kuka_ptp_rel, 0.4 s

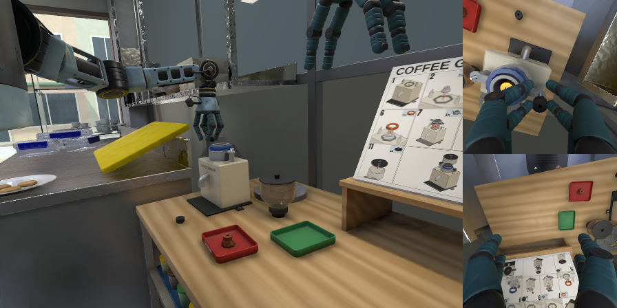R joints 98 12 -74 57 -93 109 136, 565 -78 389, 0 0 -100, 0 100 0, 112, tips 19 -66 131, 19 66 131, -19 66 131, -19 -66 131. L joints 66 62 -57 66 -103 100 116, 502 489 225, -7 -3 -100, -44 90 0, 17, tips 19 17 131, 19 -17 131, -19 -18 131, -19 18 131. Torso joints 738. Base. Camera 256 -387 324, 35 92 -18, 93 -36 -6

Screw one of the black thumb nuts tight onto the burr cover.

R: PTP_REL {A1 0.00, A2 -0.01, A3 -0.01, A4 -0.05, A5 -0.01, A6 -0.01, A7 -0.03}
L: PTP_REL {A1 -1.23, A2 -0.19, A3 -0.29, A4 -0.50, A5 -0.02, A6 -1.60, A7 -0.31}
L: GRIP(17.1)
L: SET_ring({ring_x 0.0, ring_y -2.2, ring_z -0.9})
